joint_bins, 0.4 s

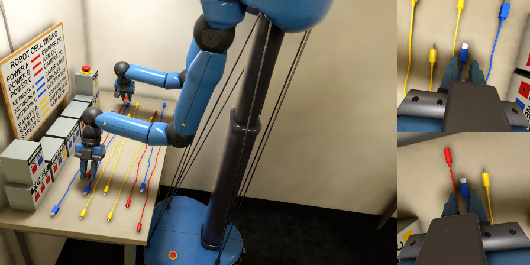R joints 7 2 91 -24 -90 83, 447 -350 881, 0 -41 -91, -100 0 0, 24. L joints -9 3 90 -24 -96 97, 449 245 880, 0 41 -91, 100 -1 0, 24. Torso joints 802. Base. Camera 124 1029 1711, -5 -81 -58, -99 -4 15

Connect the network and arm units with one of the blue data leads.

133 129 107 128 149 130 66 135 131 105 128 148 135 65 128 128 128 128
